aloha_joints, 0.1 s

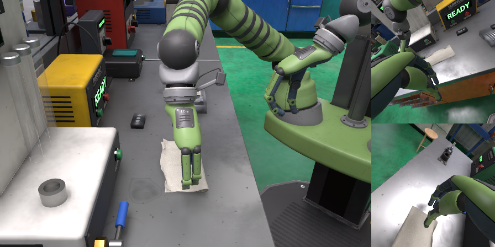R joints 12 45 42 76 -39 54 -17, 715 -104 58, -10 -11 -99, 65 75 -16, 34, tips 15 17 147, 23 65 144, 6 65 144. L joints -24 9 18 118 -39 34 31, 465 -27 144, 0 0 -100, -84 55 0, 22, tips 15 -22 147, 23 -59 144, 6 -59 144. Torso joints 320. Camera 1117 272 503, -62 -59 -51, -70 72 2
[-0.423, 0.164, 0.313, 2.053, -0.674, 0.602, 0.544, 0.18, 0.015, -0.022, 0.147, 0.023, -0.059, 0.144, 0.006, -0.059, 0.144, 0.209, 0.777, 0.728, 1.324, -0.680, 0.951, -0.290, 0.28, 0.015, 0.017, 0.147, 0.023, 0.065, 0.144, 0.006, 0.065, 0.144, 0.320]

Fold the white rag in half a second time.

[-0.423, 0.164, 0.313, 2.053, -0.674, 0.602, 0.544, 0.18, 0.015, -0.022, 0.147, 0.023, -0.059, 0.144, 0.006, -0.060, 0.144, 0.212, 0.783, 0.723, 1.337, -0.686, 0.933, -0.287, 0.29, 0.015, 0.016, 0.147, 0.023, 0.065, 0.144, 0.006, 0.065, 0.144, 0.320]
